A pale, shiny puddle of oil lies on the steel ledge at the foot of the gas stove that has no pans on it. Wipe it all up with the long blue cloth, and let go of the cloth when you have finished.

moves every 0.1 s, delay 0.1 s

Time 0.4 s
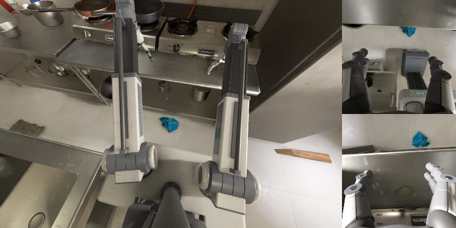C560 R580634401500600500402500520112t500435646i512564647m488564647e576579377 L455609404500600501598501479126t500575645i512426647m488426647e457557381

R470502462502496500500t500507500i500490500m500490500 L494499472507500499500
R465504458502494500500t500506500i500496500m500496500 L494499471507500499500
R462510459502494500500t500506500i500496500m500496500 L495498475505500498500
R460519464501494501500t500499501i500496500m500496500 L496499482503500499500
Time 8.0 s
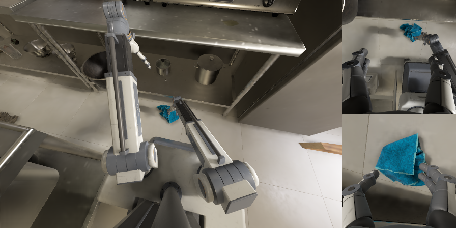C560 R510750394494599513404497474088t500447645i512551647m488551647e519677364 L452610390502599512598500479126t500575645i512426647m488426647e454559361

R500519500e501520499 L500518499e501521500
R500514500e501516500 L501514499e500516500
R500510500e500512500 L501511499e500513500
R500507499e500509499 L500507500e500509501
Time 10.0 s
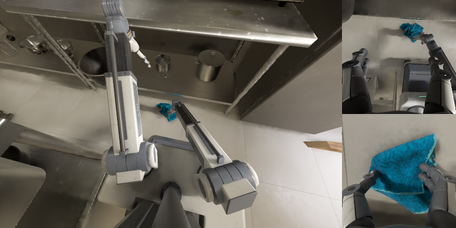C560 R509763394493599513404497474088t500447645i512552647m488552647e519689366 L452608390502599512598500479126t500575645i512426647m488426647e454559361

R500502499
hold
hold
Ri500501499
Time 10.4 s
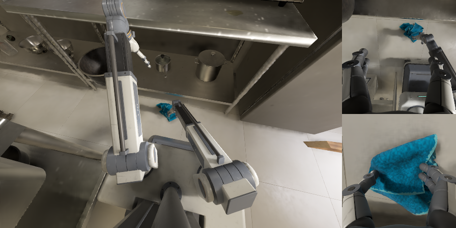C560 R509763394493599513404497474088t500447645i512551647m488552647e519690366 L452609390502599512598500479126t500575645i512426647m488426647e454559361

hold
Rm500500499
Ri500501500
Rt500504500i500495501m500497500
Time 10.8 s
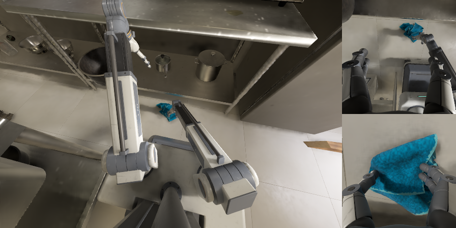C560 R509763394493599513404496474088t500447645i512552646m488552646e519690366 L452609390502599512598500479126t500575645i512426647m488426647e454559361

Rt500505500i500493501m500494501
R501501500m500493501
R501502500
Rt500502500i500495500m500495500
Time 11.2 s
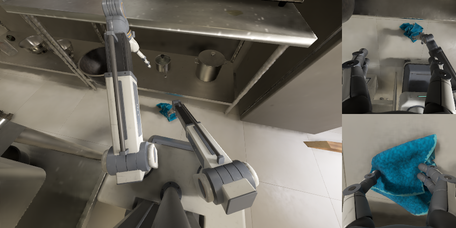C560 R509763394493599513404496474080t500451645i512549646m488548647e519690366 L452609390502599512598500479126t500575645i512426647m488426647e454559361

Ri500495500m500495500
Rt500503500i500495500m500495500
Rt500503500i500494500m500495500
Rt500503500m500495500
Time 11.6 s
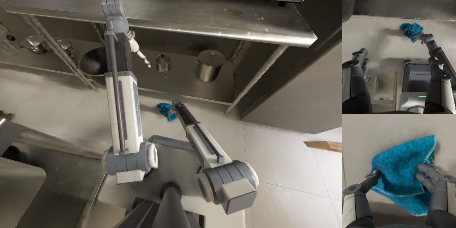C560 R509764394493599513404496474076t500453645i512547646m488545646e519690366 L452609390502599512598500479126t500575645i512426647m488426647e454559361

Rt500503500m500495500
R501502500t500503500i500494500m500495500
Rt500505500m500495500
Rt500505500i500494501m500495500
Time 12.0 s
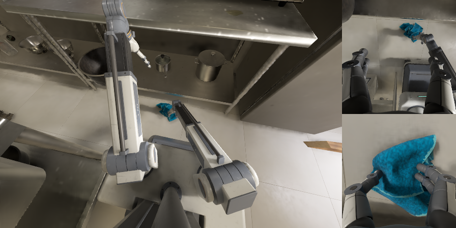C560 R509764394493599513404496474071t500456645i512545646m488543646e519690366 L452609390502599512598500479126t500575645i512426647m488426647e454559361

R501501500t500505500m500495500
Rt500505500i500494501m500495500
Rt500505500m500495500
Rt500505500i500500501m500500501
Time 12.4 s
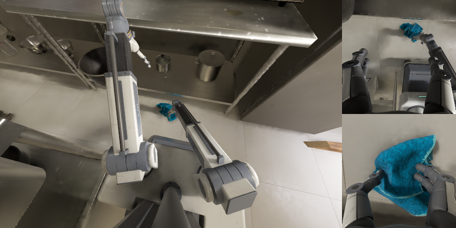C560 R509764394493599512404496474063t500462645i512543646m488541646e519690366 L452609390502599512598500479126t500575645i512426647m488426647e454559361

Rt500505500m500501500
Rt500505500
Rt500505500
Rt500505500
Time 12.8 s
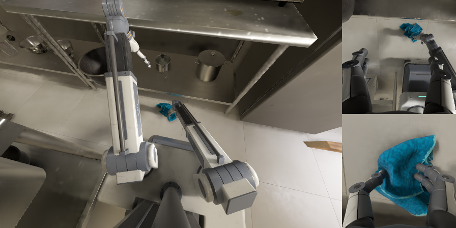C560 R509764394493599512404496474060t500466645i512544647m488542646e519690366 L452609390502599512598500479126t500575645i512426647m488426647e454559361

Rt500505500
Rt500505500
Rt500505500
Rt500505500
